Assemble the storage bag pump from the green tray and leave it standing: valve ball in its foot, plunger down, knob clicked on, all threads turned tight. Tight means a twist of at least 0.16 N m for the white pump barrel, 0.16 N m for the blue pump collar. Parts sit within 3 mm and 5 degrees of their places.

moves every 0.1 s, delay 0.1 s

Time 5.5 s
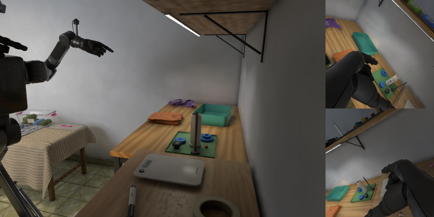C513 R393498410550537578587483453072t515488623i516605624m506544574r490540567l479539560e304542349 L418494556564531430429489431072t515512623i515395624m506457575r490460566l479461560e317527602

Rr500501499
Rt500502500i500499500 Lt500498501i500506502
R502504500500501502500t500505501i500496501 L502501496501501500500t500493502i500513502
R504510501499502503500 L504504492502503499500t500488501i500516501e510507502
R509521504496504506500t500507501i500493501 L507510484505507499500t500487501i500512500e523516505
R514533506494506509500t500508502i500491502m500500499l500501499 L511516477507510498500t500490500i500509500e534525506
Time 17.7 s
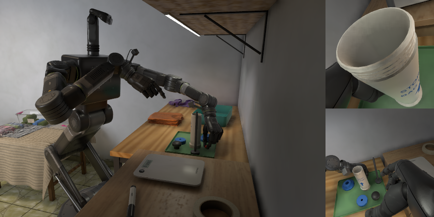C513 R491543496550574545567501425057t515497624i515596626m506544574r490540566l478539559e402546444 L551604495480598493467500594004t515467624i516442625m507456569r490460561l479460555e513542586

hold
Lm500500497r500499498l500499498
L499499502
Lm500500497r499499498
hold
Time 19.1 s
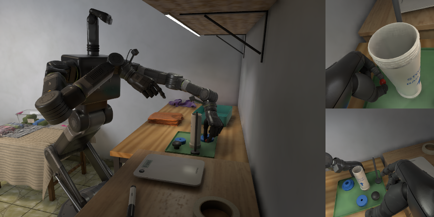C513 R491543496550574545567501425057t515497624i515596626m506544574r490540566l478539559e402546444 L552597499478597492466500594004t516467624i516441625m507455563r490457556l478459551e516539594

L511490549496499511500e503500535
L508496539497499508500
L504500523498499505500
hold
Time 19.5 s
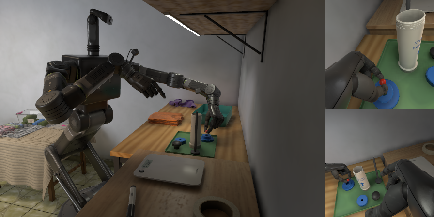C513 R491543496550574545567500425057t515497624i515596626m506544574r490540566l478539559e402546444 L556593520465592486464501593004t516467624i516441625m507455563r490457556l478459551e517540609

hold
hold
hold
hold
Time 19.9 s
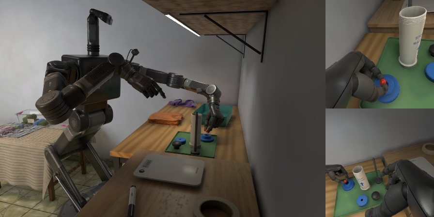C513 R491543496550574545567501425057t515497624i515596626m506544574r490540566l478539559e402546444 L557593522463592485464501593004t516467624i516441625m507455563r490457556l478459551e517540610

L498503500
L498507499
L498509499
L499506499
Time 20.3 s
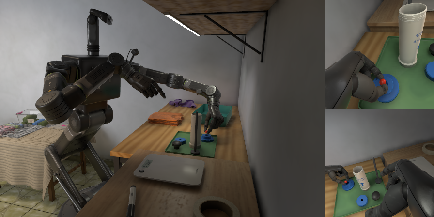C513 R491543496550574545567500425057t515497624i515596626m506544574r490540566l478539559e402546444 L557595522463592485464501593004t516467624i516441625m507455563r490457556l478459551e517541610

hold
hold
hold
Lt501494499i501505499
L499499500t500499500i500501500
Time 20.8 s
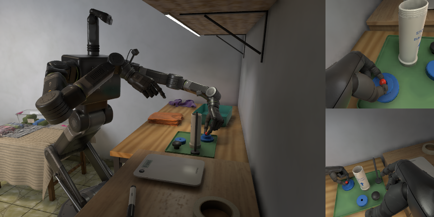C513 R491543496550574545567500425057t515497624i515596626m506544574r490540566l478539559e402546444 L556596522463592485464501593004t516467624i516441625m507455563r490457556l478459551e517542610

Lt500501500i500499500
Lt500502500i500499500
Lt500502500i500498500
hold
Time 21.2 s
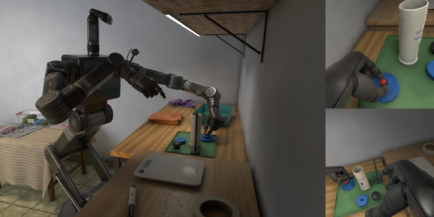C513 R491543496550574545567501425057t515497624i515596626m506544574r490540566l478539559e402546444 L557597522463592485464501593007t516469624i516439625m507455563r490457556l478459551e517542609

hold
Li499498500m500501505r500502504l500500503
L499494500m500501504r500501503l500501503
L499486500i499498500m500501508r500502507l501502506
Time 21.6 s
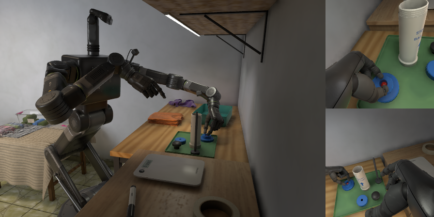C513 R491543496550574545567501425057t515497624i515596626m506544574r490540566l478539559e402546444 L556597522463592485464501593009t516470624i516437625m507456565r490458558l478459552e517542609

L499474500501498499500t500505500i500495500r500500504
L498464501503494498500t500510500i500490500r500500504l500500503
L498458501504489496500t500515500i500485500m499500502r500500502l500500502
L498455501505485495500t500517500i500483500m499500502r500500502l500500502e503468518
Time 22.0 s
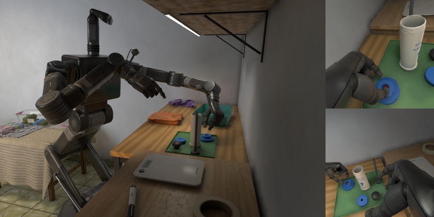C513 R491543496550574545567501425057t515497624i515596626m506544574r490540566l478539559e402546444 L556589522464592485461500592015t516474625i515432625m507457571r490459563l479461557e518538612

L497454500506483494500t500516500i500485500m500500503e503464513
L497454499507482494500r500500502e501462509
L495458497507481494500r500501501
L493462494507481494500r500501501
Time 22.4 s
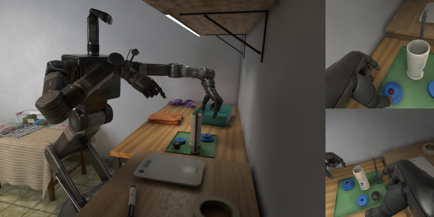C513 R491543496550574545567500425057t515497624i515596626m506544574r490540566l478539559e402546444 L556570522475596486440496580044t515494625i515413626m506457574r490459565l478461559e518525618

L488470488507482494500
L482476482507482494500
L477485476507481494500
L474491471507481493500
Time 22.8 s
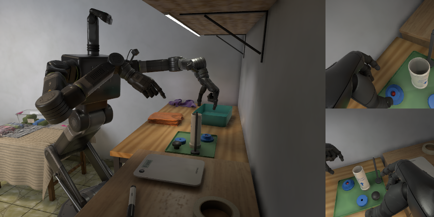C513 R491543496550574545567501425057t515497624i515596626m506544574r490540566l478539559e402546444 L552560517486599490422495563046t516495625i515412626m507457574r490460566l478461559e518514615

L471496468507482493500e496483455
L470497466507482493500e493484449
L473501470506483494500e491488452
L479507477504487496500e491494459
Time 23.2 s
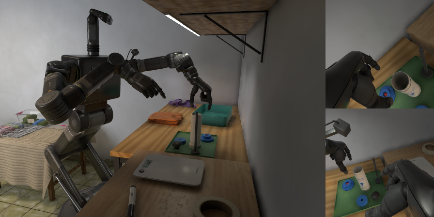C513 R491543496550574545567501425057t515497624i515596626m506544574r490540566l478539559e402546444 L542558505496600497409498542046t516495625i515412626m507457574r490460566l478461559e517508599

L487509486502492497500e494500476
L493506495501497499500e497501487
hold
hold
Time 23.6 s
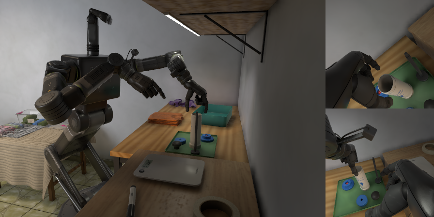C513 R491543496550574545567501425057t515497624i515596626m506544574r490540566l478539559e402546444 L538562500500600500406500533046t516495625i515412626m507457574r490460566l478461559e515507588

hold
Lt499500500i500499500
Lt499502500i501497500m499500504
Lt499507500i503491500m499498520
Lt500513500i506487500m498477542
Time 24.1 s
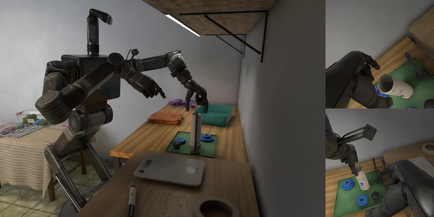C513 R491543496550574545567500425057t515497624i515596626m506544574r490540566l478539559e402546444 L538561500500600500406499533048t515496625i516410626m506457577r490460566l478461559e515506588

Lt500514499i506488500m500445545
Lt501510498i505492499m501446530
Li503496499m502463510
Lm501482500
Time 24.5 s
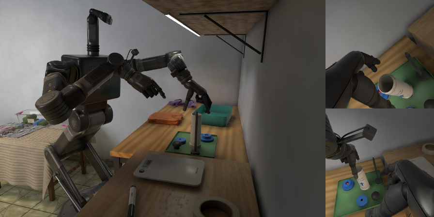C513 R491543496550574545567501425057t515497624i515596626m506544574r490540566l478539559e402546444 L538561500499600500406499533095t515511623i523397625m506406626r490460566l478461559e515506588

Lt500501500
hold
hold
L500506501t500493502i500502501m500502500
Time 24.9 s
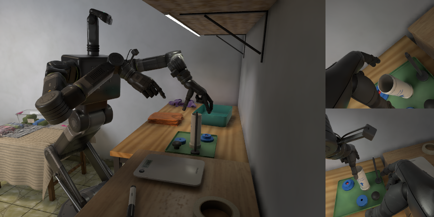C513 R491543496550574545567501425057t515497624i515596626m506544574r490540566l478539559e402546444 L538561500499600500406499533096t515512623i524395624m506394626r490460566l478461559e515506588

L500512501t500488501i500508501m500508500
L500518501t500489501i500511501m500512500
L500517501t500489500i500512500m500512500
L499513501t500497500i500509500m500510500
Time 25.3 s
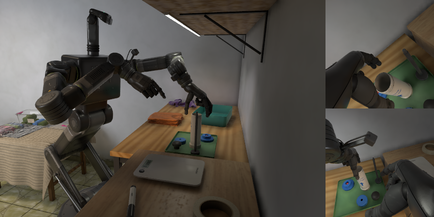C513 R491543496550574545567501425057t515497624i515596626m506544574r490540566l478539559e402546444 L538566500499600500406499533082t515501625i523404626m506404625r490460566l478461559e515509588

L499508501t500495500i500504500m500505500
L499504501i501500500m500501500
Lt500489500i500503500m500503500r500500499l501500499
Lt500499500i500499500m500501500r500500501l501500500
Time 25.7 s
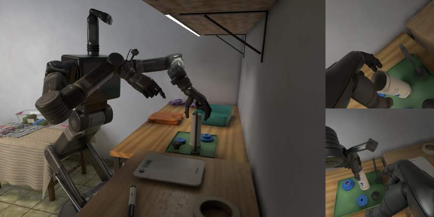C513 R491543496550574545567501425057t515497624i515596626m506544574r490540566l478539559e402546444 L538570500499600500406499533070t515495625i524410626m506410625r490460566l478461559e516511588

Lt500493500i499504500m500505499r500500499l500500499
Lt499500500i500501500m500502500r500500501l500500501
Lt500494500i500507500m500507500
Lt500490500i500511500m500511501
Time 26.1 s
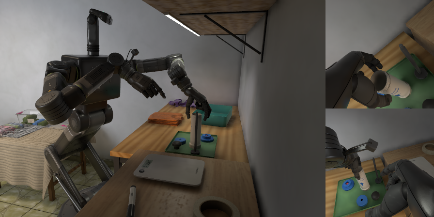C513 R491543496550574545567501425057t515497624i515596626m506544574r490540566l478539559e402546444 L538570500499600500406499533061t515490625i523413626m506414625r490460566l479461559e516511588

Li500511500m500512500
Lt500491500i500511500m500511500
Lt500493498i500504499m500504498r500500499l500500499
Lt501479495i499508498m500509497r500500497l500500497
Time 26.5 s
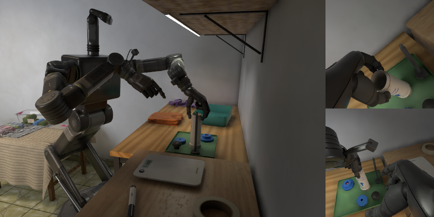C513 R491543496550574545567501425057t515497624i515596626m506544574r490540566l478539559e402546444 L538570500499600500406499533044t515483625i524424626m506424626r490460566l479461560e516511588

Lt503466490i499513497m500514495
Lr500500497l501499497
Lt503466489i498517496m500518494r500500497l501499498
Li498518496r500500497l501499498
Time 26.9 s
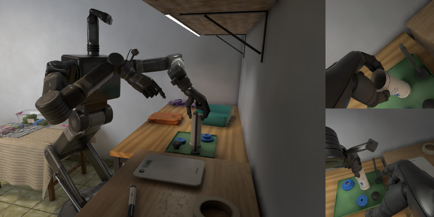C513 R491543496550574545567501425057t515497624i515596626m506544574r490540566l478539559e402546444 L538570500499600500406499533041t515480624i524424625m506424625r490460563l479460556e516511588

Lt503468490r500500497l500500498
Lt502472492i498515497m499516495r500500497l500500498
Lt502479495i498511498m499512497l500500498
Lt502481495i498510498r500499497l500499498
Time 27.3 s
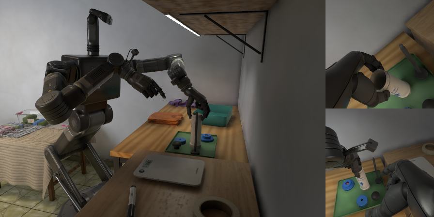C513 R491543496550574545567501425057t515497624i515596626m506544574r490540566l478539559e402546444 L538570500499600500406499533041t515480624i524425625m506424625r490460559l479460554e516511588

R501501501 L499494500t501482496i499509499m500511498l500499498
R505504503 L499488500
R512511505 L501479502500498499500t501479495i499511498m501511497r500499499
R519518507 L503474505500496500500t501480496i499510498
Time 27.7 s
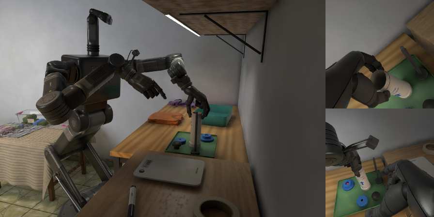C513 R492544497550574545567500425057t515497624i515596626m506544574r490540566l478539559e402547444 L538567500500600500406500533042t516481624i524424625m506425626r490459557l478459552e515510588

R528526509 L507475510499491500500t501478495i498511498
R535532511500500499500 L512483516500485500500t502475494i498512498m500512496r499499499e499491504
R540537512 L516492521500481500500t502471492i498514497m500514496e499492503
R541539513501499499500 L518497523500479500500t502471492i498515497
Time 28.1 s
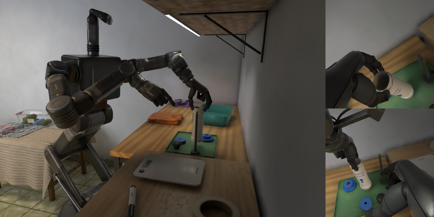C513 R502553499550574545567501426057t515497624i515596626m506544574r490540566l478539559e408551448 L541560503500600500403500523040t516480624i524425625m506426625r490458557l478459551e515507589

R541538513 L518497523500479500500t502473492i498514497r500499499
R540539513 L518497524501479500500t502474493i498513497
R541539512500500498500 L518497523501479500500t502475493m500512496
R541538512 L518496523500478499500t502477494i498512498
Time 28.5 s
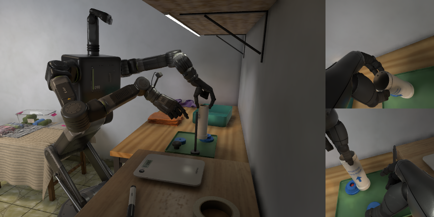C513 R520570505549573547568501426057t515497624i515596626m506544574r490540566l478539559e415558457 L549559513500600500400500492039t515479624i524425625m506426625r490457556l478458551e515506590

R541539512 L516499521500480499500t502478494i498511498m500511497
R541538512e526503526 L513503519500483499500t502478495
R538536511500500499500e525499525 L509505513501488500500t502479495m500510497
R534530509 L504503506i499511498
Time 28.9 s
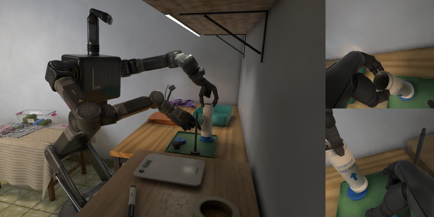C513 R536586510550573547568500427057t515497624i515596626m506544574r490540566l478539559e424562467 L555560521500600500406500467039t516479624i524425625m506426625r490457556l478458551e515506591

R526523508
R517516505 L498501500500500500500
R509508502
hold
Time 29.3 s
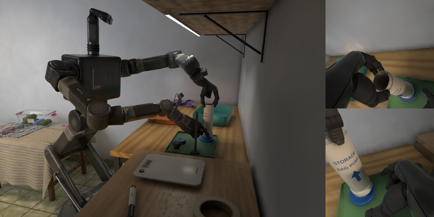C513 R545594512550573547568500427057t515497624i515596626m506544574r490540566l478539559e431562475 L556560522500600500407500464039t516479624i524425625m506426625r490457556l478458551e515507590

R500500500
hold
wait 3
R499497500
R500497501
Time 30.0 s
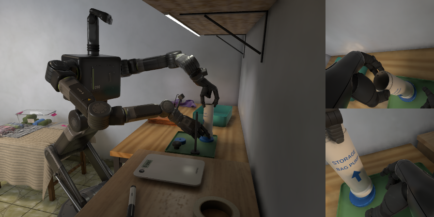C513 R546595512551572547568500427057t515497624i515596626m506544574r490540566l478539559e432562476 L556560522500600500407500464039t516479624i524425625m506426625r490457556l478458551e515507590

hold
hold
hold
R501500501 L499499500
R503503504 L499497501
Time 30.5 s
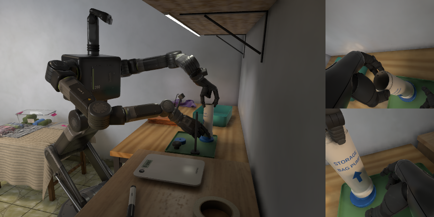C513 R546594513551572547568500427057t515497624i515596626m506544574r490540566l478539559e432562476 L556560522500600500407500464039t516479624i524425625m506426625r490457556l478458551e515507590

R508506509501500499500e509497509 L498496503
R511510512e513493512 L498495504
R513511513e516489514 L498496504
R512512512e516489515 L498496503
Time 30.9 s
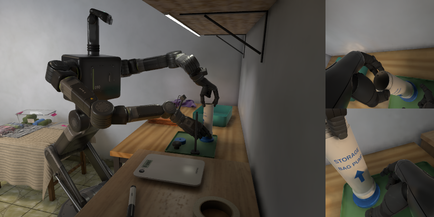C513 R548596515551572547568500427057t515497624i515596626m506544574r490540566l478539559e435561479 L556560522500600500407500464039t516479624i524425625m506426625r490457556l478458551e516507591

R509511509e513492513 L498498502
R506510506e509495511
R503507504e506496508
R502503502e505495505
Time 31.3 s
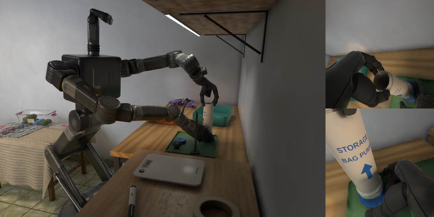C513 R553602519551572547568500427057t515497624i515596626m506544574r490540566l478539559e439558484 L556559524500600500407500464039t516479624i524425625m506426625r490457556l478458551e516506592

R500502501 L498498500
hold
hold
Rt500503500i500498500
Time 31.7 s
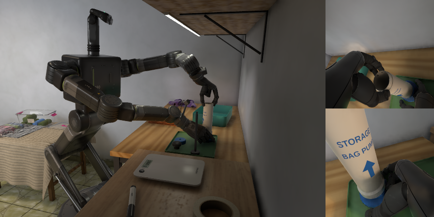C513 R554603520551572547568500427057t515497624i515596626m506544574r490540566l478539559e441557485 L556559524500600500407500464039t516479624i524425625m506426625r490457556l478458551e516506592

Rt500508500i500493500
Rt500512500i500489500
Rt500512500i500489500
Rt499500500i500501500 Lt500479495
Rt500510500i500491500m500500499r500500499l500500499
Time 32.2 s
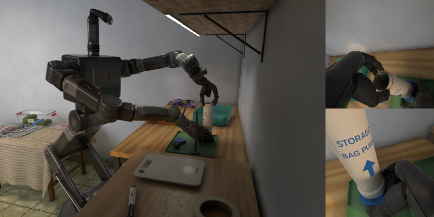C513 R554603520551572547568500427046t515505624i515589626m506544574r490540566l478539559e441557485 L556559524500600500407500464039t516479624i524425625m506426625r490457556l478458551e516506592

Rt501521499i501479499m500500497r500500497l501500497
Rt502530497i502470497
Rm500500497r500500497
Rt501531496i502470496m500500497r500500497l501500498
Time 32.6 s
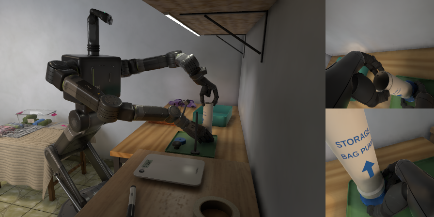C513 R554603520551572547568500427044t515506624i515587626m506544572r490540563l479539557e440557485 L556559524500600500407500464039t515480624i524425625m506426625r490457556l478458551e516506592

Rm500500497l500500498
Rm500500497r500500497l500500498
Rm500500497r500500497l500500498
hold
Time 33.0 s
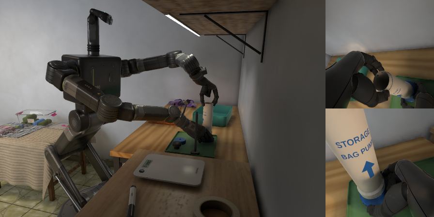C513 R554603520551572547568500427044t515506625i515587626m506544568r490540560l479539554e440557485 L556559524500600500407500464039t515480624i524425625m506426625r490457556l478458551e516506592

Rm500500497r500501497l500501498 Lt503479495i498511498
hold
Rm500500497 L498498499
Rm500501498r499501499l500501499
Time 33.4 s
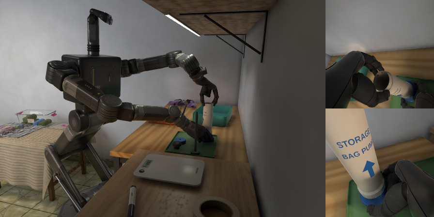C513 R554603520551572547568500427044t515506625i515587626m506544565r491541557l479540552e441557485 L556559524500600500407500464039t516480624i524425625m506426625r490457556l478458551e516506592

hold
hold
Rr500502499l500501499
L498499497501500499500
